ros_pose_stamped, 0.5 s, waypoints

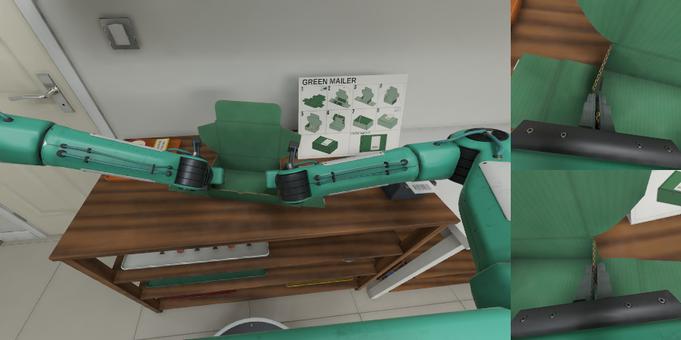R 587 -125 50, 77 -3 -64, -3 -100 1, 5. L 608 101 33, 64 -10 -76, -16 -99 0, 3. Base. Head -5 45. Camera 134 -5 529, 71 -6 -71, -8 -100 0
right_pose: {position: {x: 0.5867, y: -0.1252, z: 0.0500}, orientation: {x: 0.904, y: -0.014, z: 0.427, w: 0.011}}
right_gripper: {position: 0.0054}
left_pose: {position: {x: 0.6082, y: 0.1009, z: 0.0325}, orientation: {x: 0.936, y: -0.074, z: 0.343, w: 0.029}}
left_gripper: {position: 0.0034}
base: {forward: 0.0000, left: 0.0000, turn_left: 0.000}
head: {pan: -0.081, tilt: 0.781}

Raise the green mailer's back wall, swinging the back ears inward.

right_pose: {position: {x: 0.5851, y: -0.1215, z: 0.0486}, orientation: {x: 0.905, y: -0.004, z: 0.425, w: 0.001}}
left_pose: {position: {x: 0.5838, y: 0.1019, z: 0.0358}, orientation: {x: 0.929, y: -0.028, z: 0.369, w: 0.012}}
left_gripper: {position: 0.0000}
base: {forward: 0.0000, left: -0.0001, turn_left: 0.000}
